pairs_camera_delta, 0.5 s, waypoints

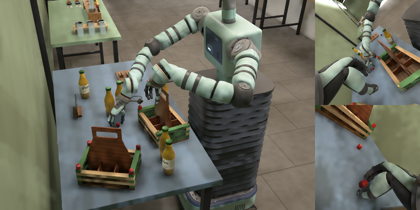R -196 93 1709, 1 84 54, -78 34 -52, 33, tips 13 16 105, 18 62 105, 3 62 105. L -17 -24 1429, 0 84 55, 53 46 -71, 34, tips 13 -16 105, 18 -62 106, 4 -63 106. Base. Camera 1019, -1 -84 -54

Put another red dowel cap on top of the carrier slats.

R: position x=+0 y=+0 z=+0 grip=-19 thumb thumb_x=+1 thumb_y=+10 thumb_z=+0 index index_x=+0 index_y=-9 index_z=+0 middle middle_x=+0 middle_y=-9 middle_z=+0 | L: position x=+0 y=+0 z=+0 grip=+1 thumb thumb_x=+0 thumb_y=+0 thumb_z=+0 index index_x=+0 index_y=+0 index_z=+0 middle middle_x=+0 middle_y=+0 middle_z=+0
